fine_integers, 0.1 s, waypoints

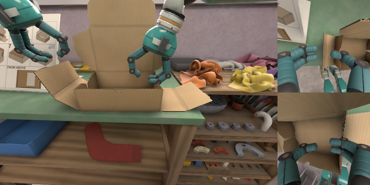R 511 -16 918, 12 36 -93, -1 -93 -36, 28, tips 0 -24 129, 12 21 130, -12 23 131. L 524 254 980, 33 -18 -93, -1 -98 19, 30, tips 0 24 129, 12 -23 131, -12 -23 131. Base. Head 0 29. Camera 197 0 1039, 88 0 -48, 0 -100 0
51101,-1560,91782,-27690,405,-1596,2839,0,-2364,12919,1151,2085,13008,-1152,2285,13105,52439,25386,98010,29072,389,4930,2965,0,2400,12917,1151,-2251,13071,-1152,-2300,13061,0,0,0,1,4976

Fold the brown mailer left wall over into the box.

51115,-1699,90995,-27686,387,-1548,3086,0,-2411,13002,1151,2462,13151,-1151,2509,13139,52638,29485,96736,28049,628,4762,2993,0,2393,12917,1151,-2238,13060,-1151,-2311,13053,78,-52,7,-52,4885
